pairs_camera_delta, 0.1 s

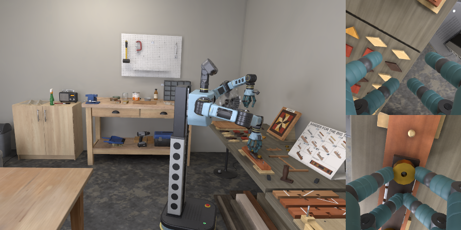R 585 252 1723, -4 98 21, 96 -2 27, 18, tips 19 -16 130, 19 18 130, -19 4 131, -19 -5 131. L 614 -77 1952, -4 98 21, -84 8 -54, 48, tips 19 32 131, 19 -32 131, -19 -13 131, -19 13 131. Base. Camera 660, 4 -98 -21

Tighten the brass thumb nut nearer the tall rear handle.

R: position x=+3 y=+0 z=+1 rotation rx=+0.3 ry=-8.3 rz=-1.7 grip=-15 thumb thumb_x=+0 thumb_y=+25 thumb_z=-14 index index_x=+0 index_y=-39 index_z=-25 middle middle_x=+0 middle_y=-38 middle_z=-33 ring ring_x=+0 ring_y=+38 ring_z=-32 | L: position x=+0 y=+0 z=+0 grip=+1 thumb thumb_x=+0 thumb_y=+0 thumb_z=+0 index index_x=+0 index_y=+0 index_z=+0 middle middle_x=+0 middle_y=+0 middle_z=+0 ring ring_x=+0 ring_y=+1 ring_z=-1 | base forward=+0 left=+0 turn_left=+0.0
